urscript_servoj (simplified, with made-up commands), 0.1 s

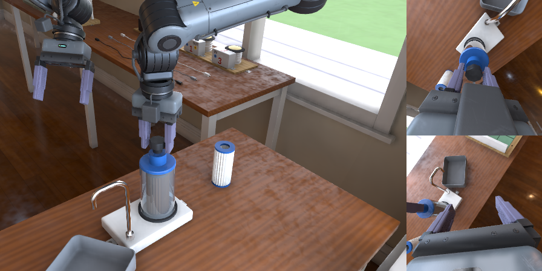R joints 43 69 -108 131 19 -62 -99, 336 -256 1099, 58 -2 -82, -4 -100 0, 94. L joints 54 4 -90 74 -76 -33 144, 383 -33 1026, 0 0 -100, -20 -98 0, 45. Torso joints 728. Base. Camera 1053 73 1470, -85 -1 -53, -5 100 6
right: servoj([0.7464, 1.1956, -1.8839, 2.2800, 0.3372, -1.0805, -1.7221])
right: rq_move(0)
left: servoj([0.9511, 0.0711, -1.5642, 1.2855, -1.3325, -0.5772, 2.5092])
left: rq_move(133)
set_torso([0.728])
set_base([0.000, 0.000, 0.0000])

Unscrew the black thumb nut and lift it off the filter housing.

right: servoj([0.7456, 1.1950, -1.8855, 2.2799, 0.3410, -1.0806, -1.7248])
left: servoj([1.0434, 0.0613, -1.7035, 1.3148, -1.2669, -0.4653, 2.1485])
set_base([0.000, 0.000, 0.0004])
